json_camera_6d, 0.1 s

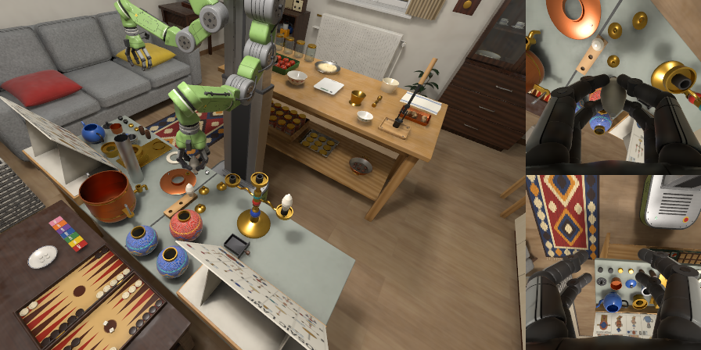R -647 -583 1299, -10 69 72, 86 42 -28, 65, tips 18 -40 146, 18 40 146, -18 40 146, -18 -40 146. L -241 -39 869, -10 69 72, 99 5 9, 8, tips 19 12 145, 18 -13 145, -18 -13 145, -18 13 145. Base. Camera 883, 10 -68 -72
{"right": {"position": [-0.647, -0.583, 1.299], "rotation": [0.497, -0.595, 0.632, 0.862, 0.421, -0.282], "gripper": 0.065, "thumb": [0.018, -0.040, 0.146], "index": [0.018, 0.040, 0.146], "middle": [-0.018, 0.040, 0.146], "ring": [-0.018, -0.040, 0.146]}, "left": {"position": [-0.241, -0.039, 0.869], "rotation": [-0.031, -0.724, 0.690, 0.995, 0.047, 0.094], "gripper": 0.008, "thumb": [0.019, 0.012, 0.145], "index": [0.018, -0.013, 0.145], "middle": [-0.018, -0.013, 0.145], "ring": [-0.018, 0.013, 0.145]}, "base": [0.000, 0.000, 0.000]}

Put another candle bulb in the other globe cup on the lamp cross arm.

{"right": {"position": [-0.647, -0.583, 1.299], "rotation": [0.497, -0.595, 0.632, 0.862, 0.421, -0.282], "gripper": 0.065, "thumb": [0.018, -0.040, 0.146], "index": [0.018, 0.041, 0.146], "middle": [-0.018, 0.040, 0.146], "ring": [-0.018, -0.040, 0.147]}, "left": {"position": [-0.214, -0.045, 0.867], "rotation": [-0.279, -0.712, 0.644, 0.955, -0.138, 0.261], "gripper": 0.000, "thumb": [0.019, 0.000, 0.139], "index": [0.019, 0.004, 0.138], "middle": [-0.017, 0.006, 0.137], "ring": [-0.017, -0.008, 0.135]}, "base": [0.000, 0.000, 0.000]}
